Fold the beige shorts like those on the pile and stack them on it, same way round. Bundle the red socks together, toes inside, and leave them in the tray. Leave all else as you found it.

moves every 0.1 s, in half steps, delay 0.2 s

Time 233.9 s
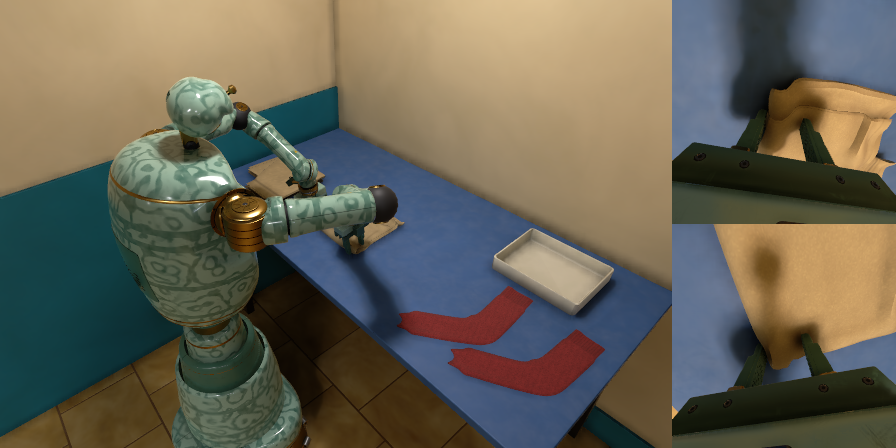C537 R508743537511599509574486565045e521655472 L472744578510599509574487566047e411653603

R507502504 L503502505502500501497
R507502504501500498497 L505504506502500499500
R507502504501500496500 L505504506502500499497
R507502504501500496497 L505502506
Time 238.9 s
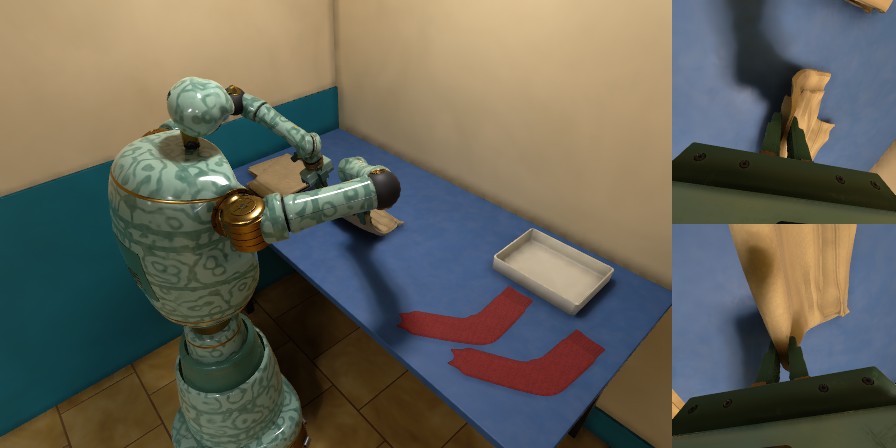C537 R517720545519597516573475564012e521642470 L481720586519597516573475564010e409639604

hold
R498498499
hold
hold
R498490499 L500492500
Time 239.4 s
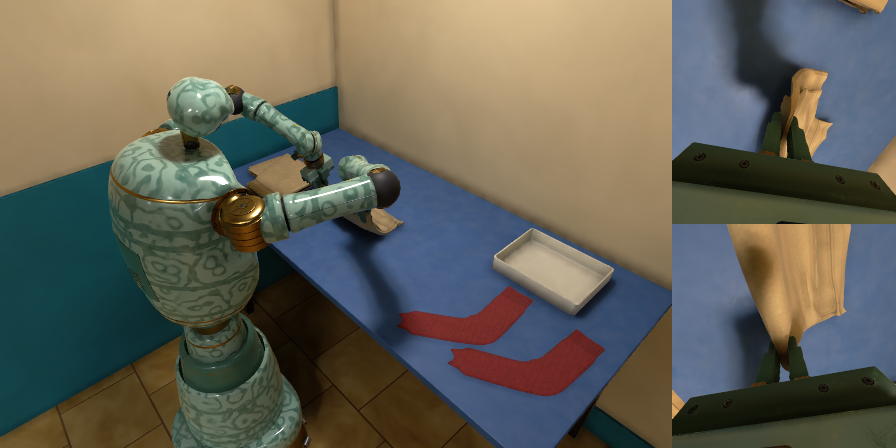C537 R517720546519597516573475564012e521642470 L481720586519597516573475564010e409639604

R498478501 L499478502502502499500
R497466503500502500500 L500466506
R496458505500504500500 L500460508500504500500
R493454508500506500500 L499456510500504500500
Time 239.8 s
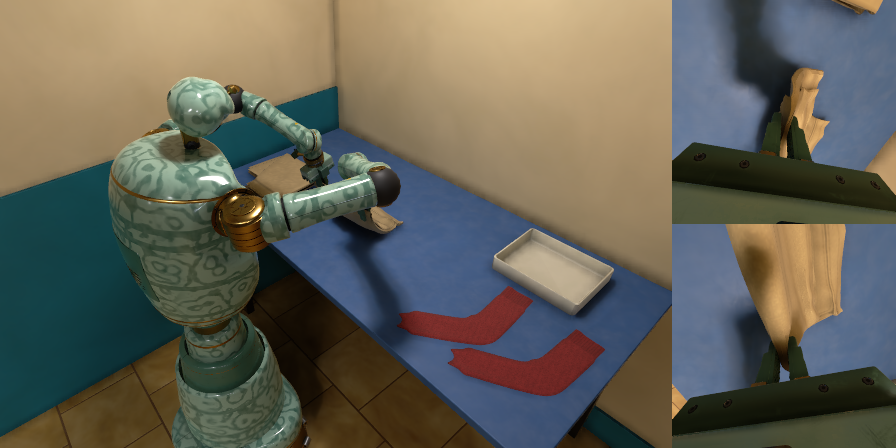C537 R517716546519597516573475564012e521640470 L481716587519597517573474563010e408637604

R491452510501506498500 L498452512501506498500
R488448513501506498500 L498450514501506498500
R486446512500506500500 L497448516500506500500e487472500
R483448514500508500500 L498448520502506501500
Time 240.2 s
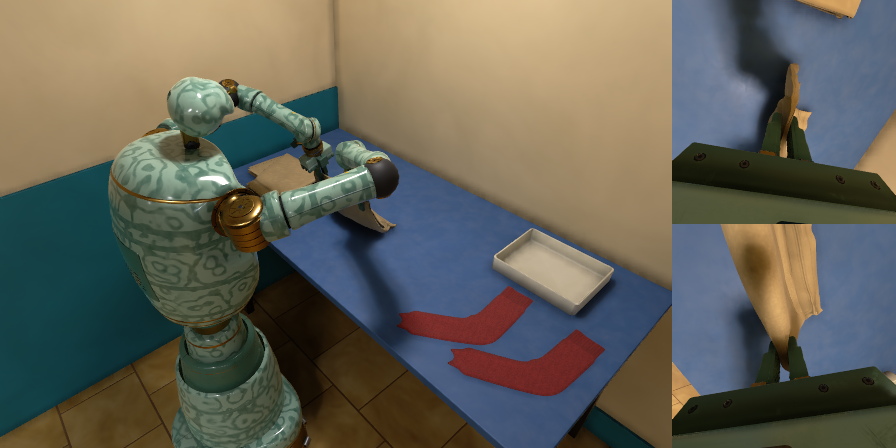C537 R515706548520597516575474560012e520634472 L481707590521596516575474560010e404633605

R481450515500508500500 L495450524502506501500
R478450518500510500500 L492450527502508501500
R475450522500512500500e475458526 L491450529502512501500
R470454524501514498500 L490452533504514501500
